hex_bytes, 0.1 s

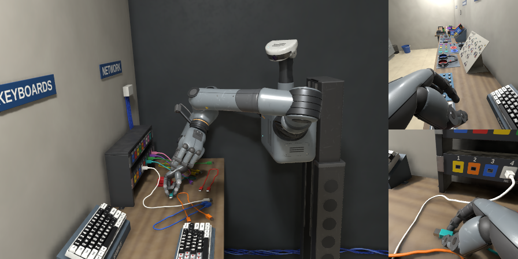R -131 656 1433, -2 84 -54, -99 5 12, 0, tips 25 38 123, 25 64 125, 6 44 75, -13 40 67. L -79 383 1043, -54 84 -7, -12 0 99, 9, tips 25 -28 124, 25 -64 125, 6 -43 75, -13 -40 67. Base. Camera 674, -1 25 97, 100 5 0

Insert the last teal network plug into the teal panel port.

8678186F07E47FF839FFF800800800800800800800800800800800800800800800800800800E92800800800800800800800800800800800800800800800
